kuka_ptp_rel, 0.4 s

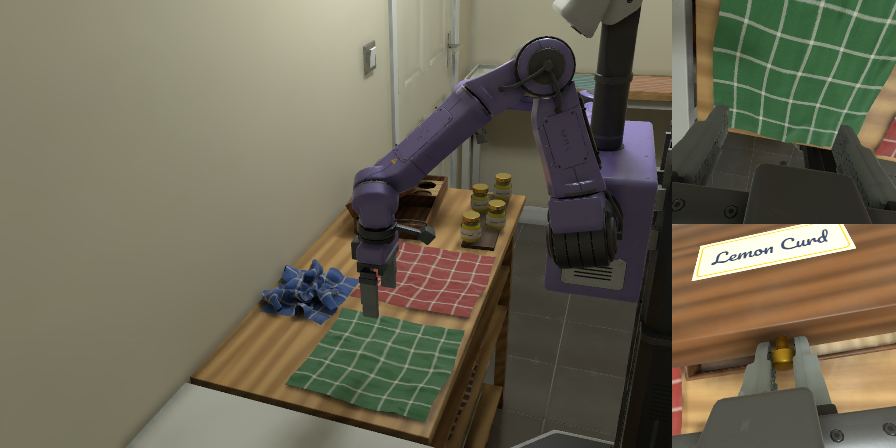R joints 152 95 39 123 -76 -88 54, 490 -388 969, 51 3 -86, 6 -100 0, 20. L joints 167 -13 -19 123 37 -59 -14, 407 319 974, 0 0 -100, 0 -100 0, 94. Torso joints 686. Base. Camera 63 1287 1642, 36 -82 -45, -93 -37 -7

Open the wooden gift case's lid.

R: PTP_REL {A1 -0.26, A2 -11.02, A3 0.90, A4 -7.83, A5 6.23, A6 4.48, A7 -2.16}
R: GRIP(13.4)
L: PTP_REL {A1 0.10, A2 -0.01, A3 -0.01, A4 0.10, A5 -0.01, A6 0.02, A7 -0.04}
